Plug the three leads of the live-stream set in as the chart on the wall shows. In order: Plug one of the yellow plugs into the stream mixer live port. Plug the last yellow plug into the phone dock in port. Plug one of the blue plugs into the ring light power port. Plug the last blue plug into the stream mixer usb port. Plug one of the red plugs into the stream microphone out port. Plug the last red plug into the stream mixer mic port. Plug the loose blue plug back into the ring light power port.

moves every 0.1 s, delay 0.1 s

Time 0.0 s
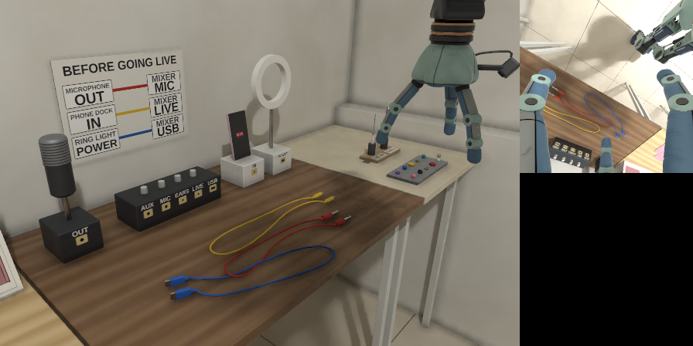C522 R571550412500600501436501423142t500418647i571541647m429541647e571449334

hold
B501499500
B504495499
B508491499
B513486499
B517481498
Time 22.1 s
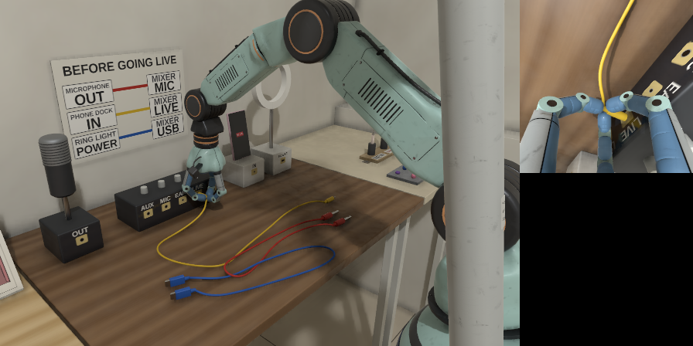C522 R465614489494600506425491566007t500487632i511502632m489503632e526510435

R494499506
R494499506501500501500
R499501501500500500500
R500500501500500500500
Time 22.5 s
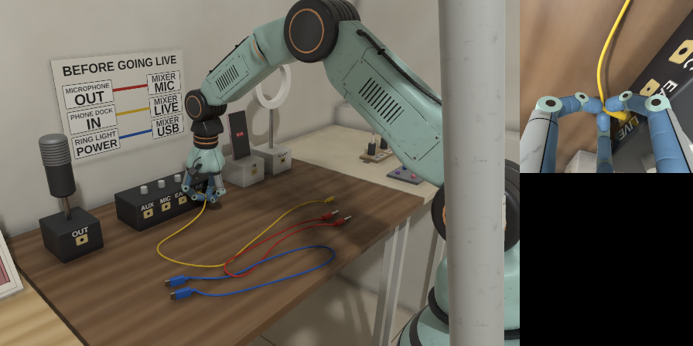C522 R465614489493600507425490566007t500487631i510502632m489503632e527510435

hold
hold
hold
hold
R500499501501500501500
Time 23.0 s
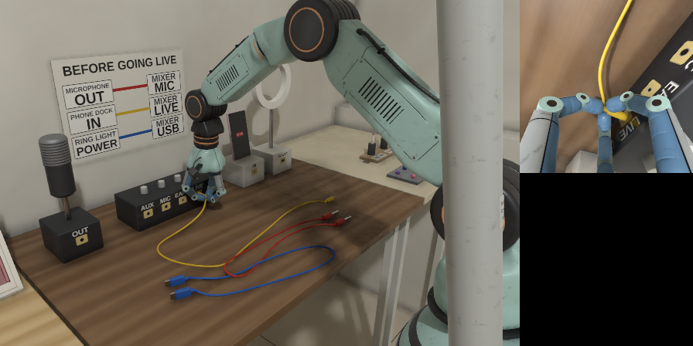C522 R466614489493600507425491566007t500487631i511503632m489503633e527510435

R501499500t500509496
Rt500505497i493499494m507498494
Rt500497500i501504499m500502498
R499500501t500492502i507507501m495505500
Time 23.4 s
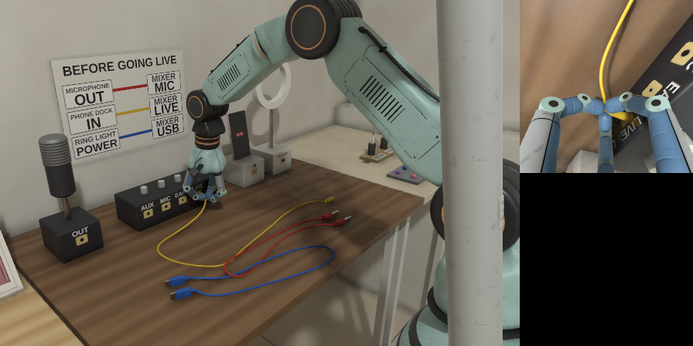C522 R466614488493599508425490566005t500489631i510502631m489504632e527509435

Rt500492502i507508502m494505501
Ri506508502m494505501
Ri503503501
Ri501500500
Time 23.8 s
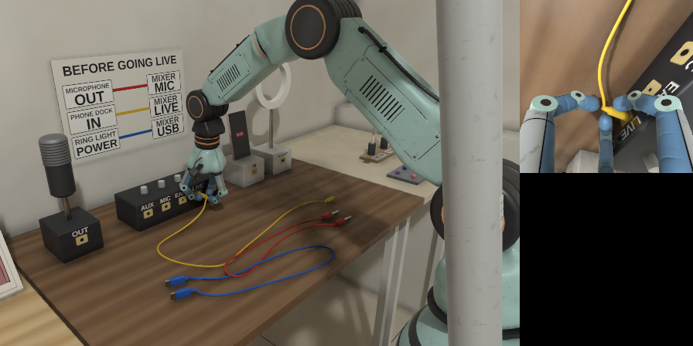C522 R466614488493599508426489566023t500480633i517510633m483509632e527509434

hold
R500499500i499499500
R501496499t500501500i499500500m499503501
R504490497499500500500
R507483495498501499500t500498500i502501500m498501500
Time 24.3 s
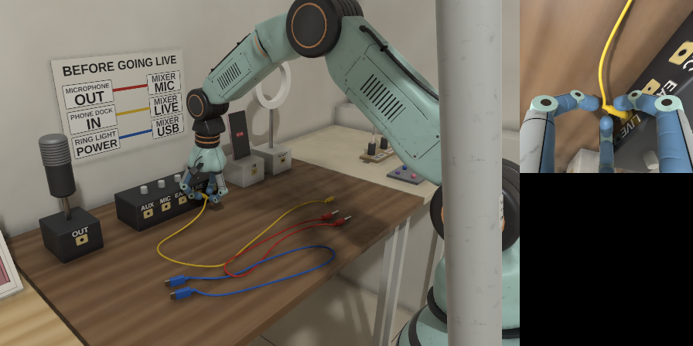C522 R467611488492599507426489566023t500481633i517510633m483511633e528507434

R511479490497503498500t500498500i502501500m499500500
R517479485496506497500
R527483481496511497500
R536489481496517497500
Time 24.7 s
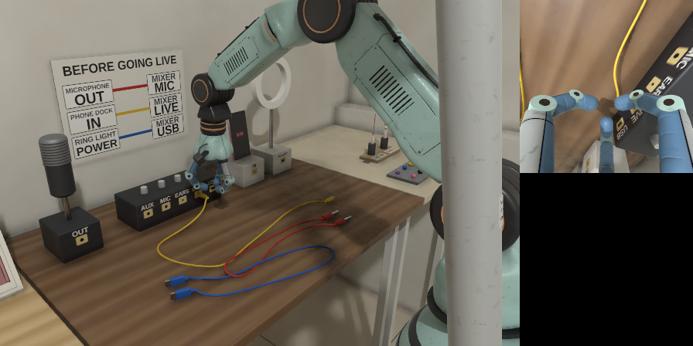C522 R473604483496600504430494571026t500479633i518510633m482511633e532502431

R545497492497522498500
R551503506498525498500
R553507515499527499500
R553509518499527500500
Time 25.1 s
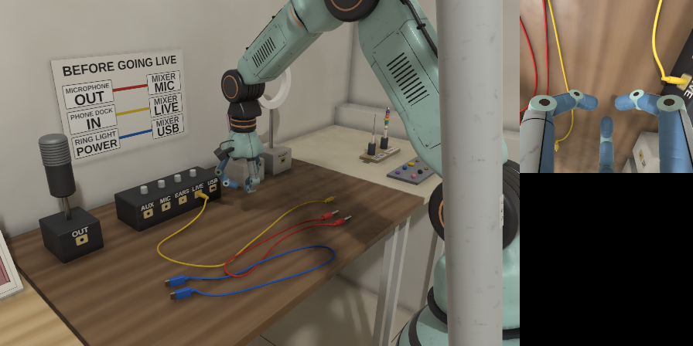C522 R496604483498600501463498593026t500479633i518511633m482511633e544493428

R553509519499527500500
R553508519500527499500
R553509518500527499500
R551509518500526499500
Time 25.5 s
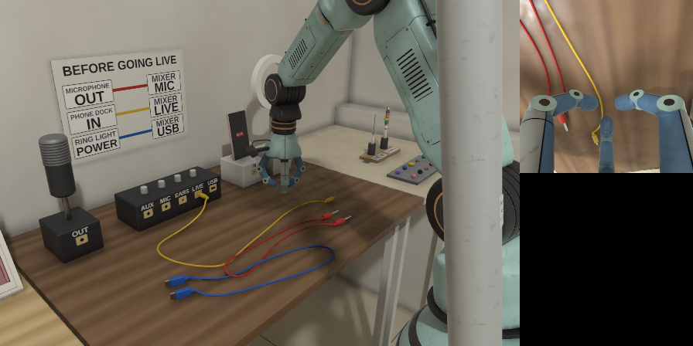C522 R519608491498600501504499600026t500479633i518511633m482511633e551491431

R551509518500526499500
R551509518500526499500
R544507515500522500500
R537506513500518500500
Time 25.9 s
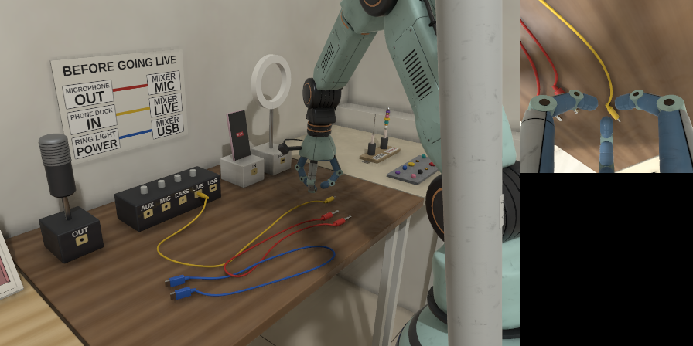C522 R541611499498600500541500591026t500479633i518511633m482511633e558492436

R527505510500513499500
R517503507500509499500
R508502503
hold
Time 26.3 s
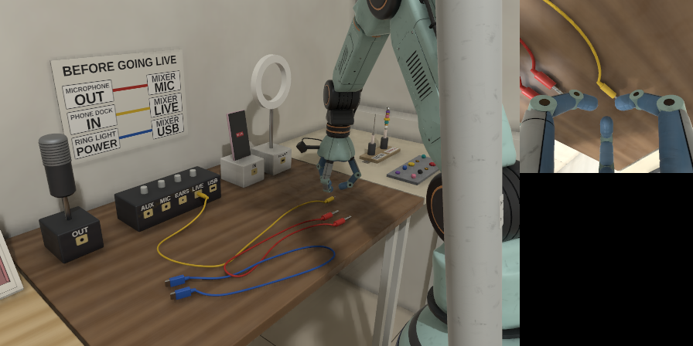C522 R549613502498600500554501584026t500479633i518511633m482511633e560493438

hold
hold
R498501499500503500500t500501500i499499500m501499500
R496503498500506499500
R493506497500509499500
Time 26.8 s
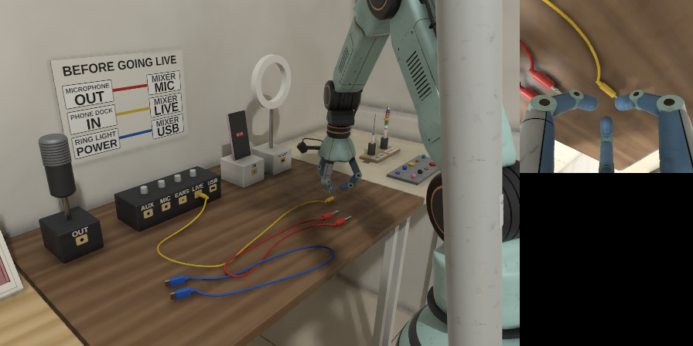C522 R549613502499600501556500583025t500479633i518510633m482511633e560493438

R491508497500512499500
R491511497500512499500
R493514497500510500500
R495514498500506500500
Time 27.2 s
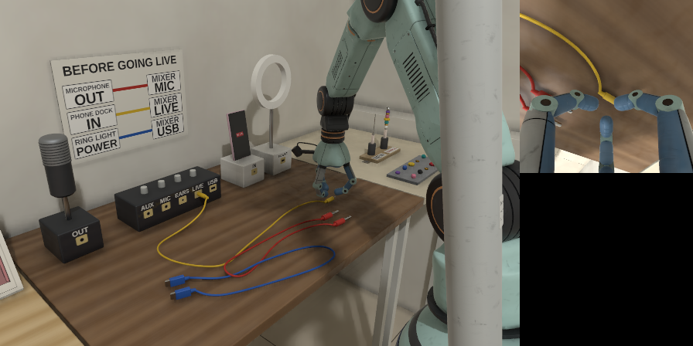C522 R546616501500600500568499574024t500480633i518510633m482510633e558494439

R498511499
R500508500500501500500
R500505500
R500503500
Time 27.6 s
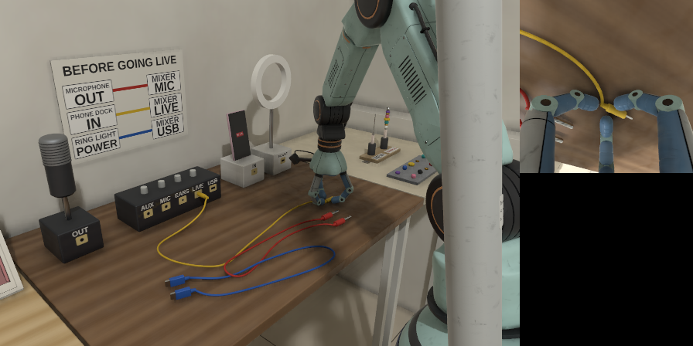C522 R544622500500600500572500569024t500480633i517510633m482510633e557497442

R500503500
hold
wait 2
R500501500t500503498i496498497m504497497
Rt500506497i492496495m508495495
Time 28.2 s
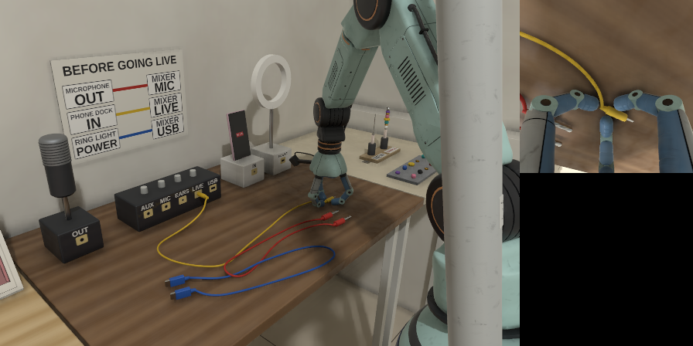C522 R544623500500600500572500569024t500480633i517510632m483510633e556497442

R500501500t500508495i489494493m511494493
Rt500506497
Ri494497498m506497498
Rt500504499m506497497
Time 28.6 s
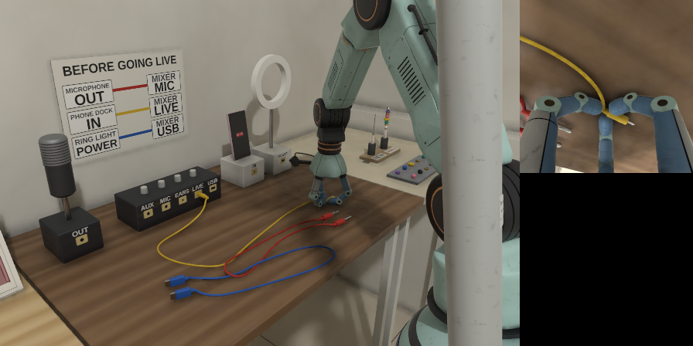C522 R544623500500600500572500569010t500486629i511506629m489506629e556497443

Ri493497497m507497497
Rt500505498i492496496m508496496
Rt500505498
Rt500506498m509496495
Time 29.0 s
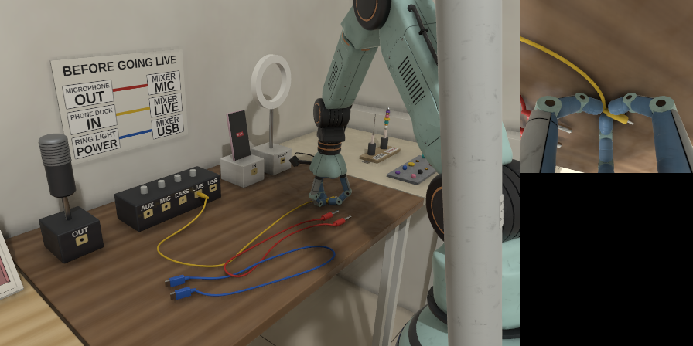C522 R544623500500600500572500569009t500487630i511506630m489506630e556497443

Ri491495495
Rt500506497
Rt500506497i491495494m510495494
R500499500
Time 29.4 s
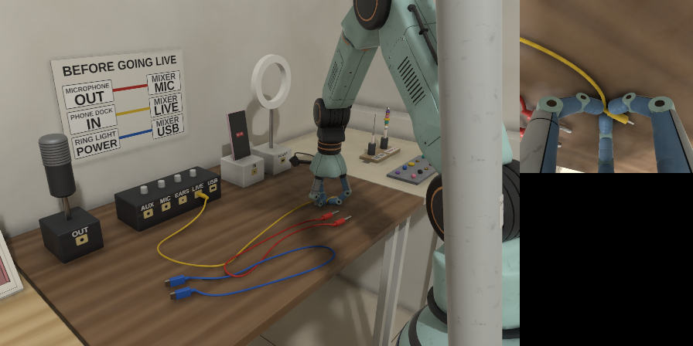C522 R544623500500600500572500569008t500487631i510506631m489506631e556497443

R500496500i491495494
R497490502500497500500t500507496
R492484504500494500500
R487482506500489500500i490495493
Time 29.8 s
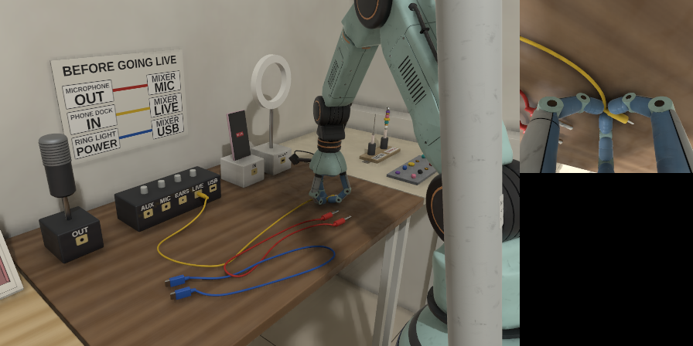C522 R544621500500600500571500571008t500488631i510506631m489506631e557496442

R484483507500482500500
R483486508500477500500
R483490509499475500500
R483494508499473500500
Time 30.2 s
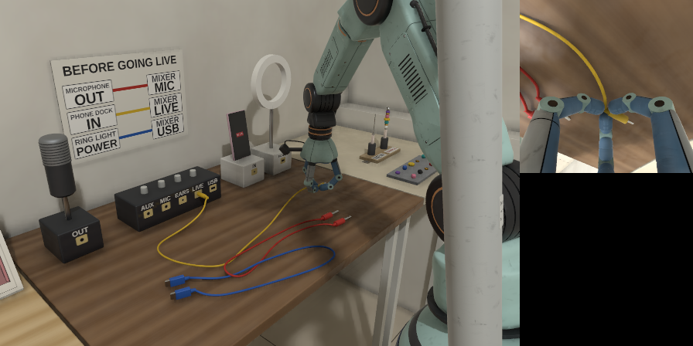C522 R537613503501600500547499588008t500488631i510506631m489506631e555496440

R484497507500473500500
R484499507500473501500
R484499507500473501500
R485499508500474500500
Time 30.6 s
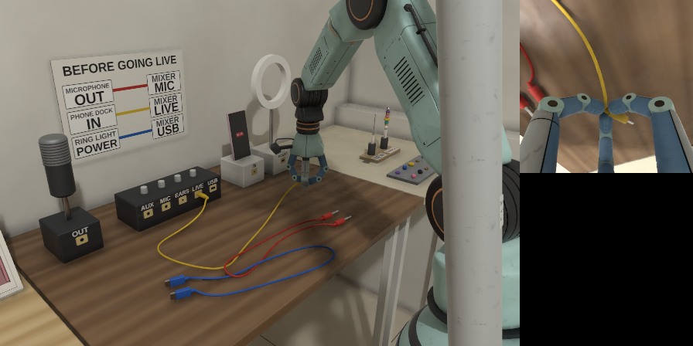C522 R529612507500600500507500600008t500488631i510506631m489506631e552498442

R485499508500474500500
R483500508500474500500
R482501510500474501500
R480502512500474501500
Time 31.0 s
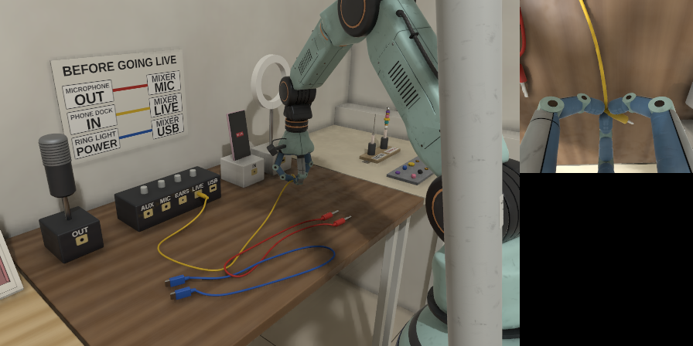C522 R522611510501600500467500595008t500488631i510506631m489506631e549502444

R477502514500473500500
R476504517500476500500
R477505519500481500500
R480505517500487500500
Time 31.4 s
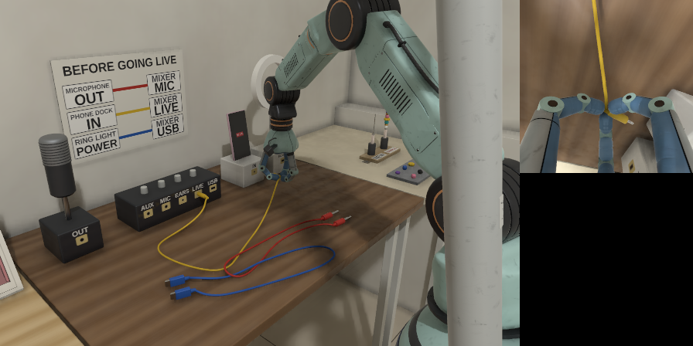C522 R512612517500600500435500576008t500488631i510506631m489506631e544510450

R484505513500492501500
R490503509501496501500
hold
hold
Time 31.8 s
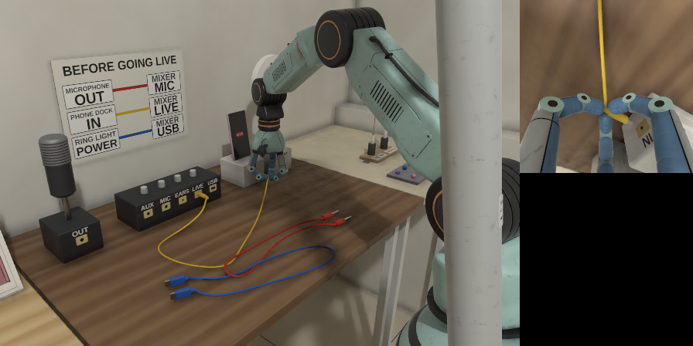C522 R506614522500600500427500568008t500488631i510506631m489506631e542515452

R500500500500500500500
R500500501501497501500
R499501503504492504500
R498500504504491504500
